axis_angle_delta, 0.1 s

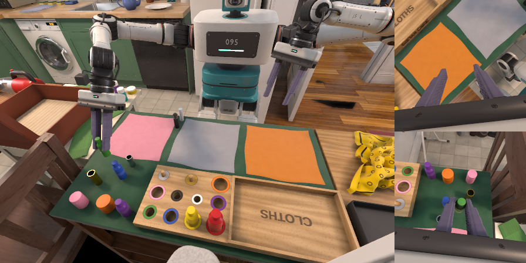R 619 -349 135, 58 -2 -82, -3 -100 0, 22. L 331 180 178, 28 -19 -94, -56 -83 0, 62. Base. Camera 913 46 553, -69 -19 -70, -22 97 -5

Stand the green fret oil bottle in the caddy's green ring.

right position: 2.3 3.3 1.2; rotation: 0.00 0.00 1.00 0.5; gripper: 1.4
left position: 0.1 0.0 0.0
base: 0.0 0.0 0.0
